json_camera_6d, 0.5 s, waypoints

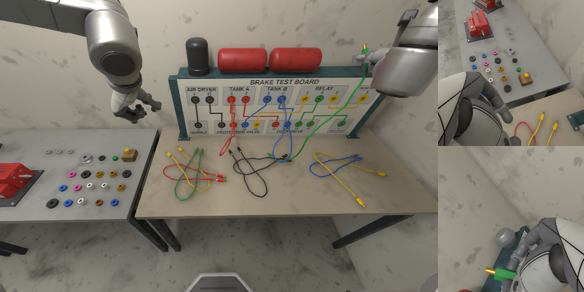R 415 -254 482, -13 -50 86, 99 -6 11, 2, tips 17 37 122, 20 62 122, 7 49 67, -12 46 60. L -206 -101 504, 35 24 91, 92 -28 -28, 10, tips 17 -32 123, 18 -70 124, 7 -47 80, -11 -43 71. Base. Head -1 47. Camera 703, 0 -68 -73
{"right": {"position": [0.415, -0.254, 0.482], "rotation": [0.005, -0.865, -0.503, 0.992, -0.060, 0.113], "gripper": 0.002, "thumb": [0.017, 0.037, 0.122], "index": [0.020, 0.062, 0.122], "middle": [0.007, 0.049, 0.067], "ring": [-0.012, 0.046, 0.060]}, "left": {"position": [-0.206, -0.101, 0.504], "rotation": [-0.183, -0.931, 0.315, 0.920, -0.275, -0.279], "gripper": 0.010, "thumb": [0.017, -0.032, 0.123], "index": [0.018, -0.070, 0.124], "middle": [0.007, -0.047, 0.080], "ring": [-0.011, -0.043, 0.071]}, "base": [0.000, 0.000, 0.000], "head": [-0.011, 0.821]}

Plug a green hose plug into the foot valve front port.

{"right": {"position": [0.455, -0.324, 0.393], "rotation": [0.041, -0.733, -0.679, 0.993, -0.042, 0.106], "gripper": 0.000, "thumb": [0.019, 0.059, 0.113], "index": [0.022, 0.044, 0.112], "middle": [0.007, 0.049, 0.068], "ring": [-0.011, 0.046, 0.060]}, "left": {"position": [-0.206, -0.101, 0.504], "rotation": [-0.183, -0.932, 0.314, 0.920, -0.275, -0.279], "gripper": 0.010, "thumb": [0.017, -0.031, 0.123], "index": [0.018, -0.069, 0.124], "middle": [0.007, -0.047, 0.079], "ring": [-0.011, -0.044, 0.071]}, "base": [0.000, 0.000, 0.000], "head": [-0.011, 0.821]}
